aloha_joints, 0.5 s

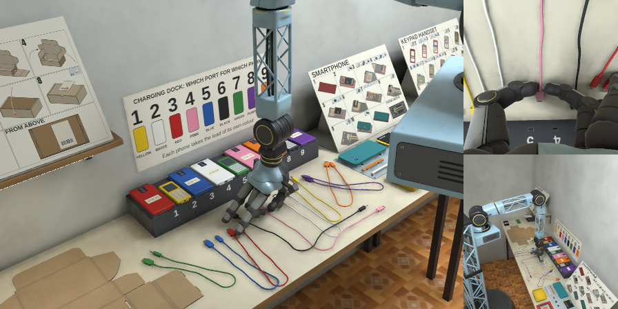R joints 17 73 2 107 -10 -6 -77, 609 -146 4, 12 1 -99, 33 94 5, 12, tips 0 -18 157, 30 125 157, 0 17 160, -30 124 157. Torso joints 793. Base. Camera 16 808 822, 52 -71 -48, -83 -55 -8
[0.305, 1.272, 0.026, 1.864, -0.182, -0.112, -1.343, 0.08, 0.000, -0.018, 0.157, 0.030, 0.125, 0.157, 0.000, 0.017, 0.160, -0.030, 0.124, 0.157, 0.793, 0.000, 0.000, 0.000]

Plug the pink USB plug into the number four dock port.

[0.307, 1.275, 0.028, 1.862, -0.183, -0.113, -1.344, 0.00, 0.000, -0.012, 0.158, 0.030, 0.125, 0.157, 0.000, 0.009, 0.160, -0.030, 0.125, 0.157, 0.793, 0.000, 0.000, 0.000]
